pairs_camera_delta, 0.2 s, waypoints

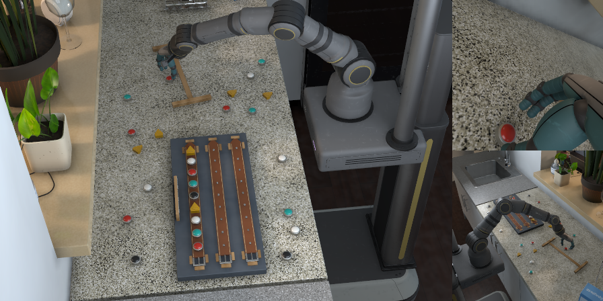R -178 -243 2248, 2 70 72, -59 -57 57, 43, tips 13 12 105, 20 67 105, 5 67 105. Base. Camera 1481, -3 -69 -72

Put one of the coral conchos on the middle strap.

position x=+2 y=+0 z=+0 rotation rx=+0.3 ry=+0.7 rz=+0.2 grip=+1 thumb thumb_x=+0 thumb_y=+0 thumb_z=+0 index index_x=+0 index_y=+0 index_z=+0 middle middle_x=+0 middle_y=+0 middle_z=+0 | base forward=+0 left=+0 turn_left=+0.0
